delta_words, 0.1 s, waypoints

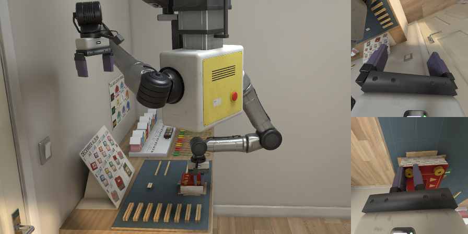R 81 782 1654, 0 100 0, -100 0 -1, 19. L -258 184 1221, 3 100 -1, -62 1 -78, 94. Base. Camera 855, -1 27 96, 100 3 0

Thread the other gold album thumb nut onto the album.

R up 1 cw 24 close 19 L left 1 down 1 B500500500
